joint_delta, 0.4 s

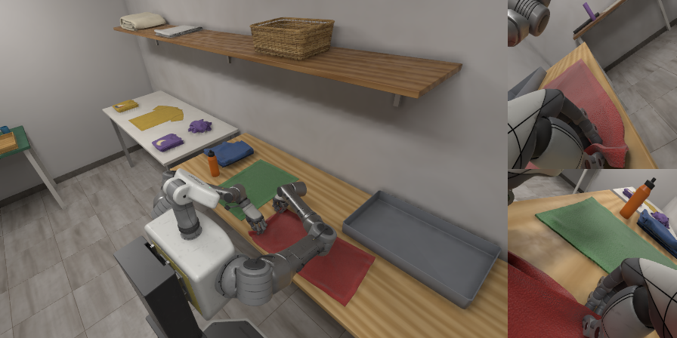R joints 68 14 -66 73 82 -57 -26, 643 151 15, 0 -2 -100, 0 100 -2, 2, tips 19 49 129, 24 67 134, 7 67 133, -12 68 132. L joints 37 66 -57 129 88 -44 -33, 454 153 15, 0 -16 -99, 0 99 -16, 8, tips 17 -42 132, 24 -65 134, 6 -68 134, -11 -67 131. Torso joints 693. Base. Camera -189 -608 1131, 54 61 -58, 70 -71 -9

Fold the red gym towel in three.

R489510509509505509489498t500514494i499486496m499494499r500497500 L496495502496506509490492t501479491i499512495m500508498r500502500 B500500500
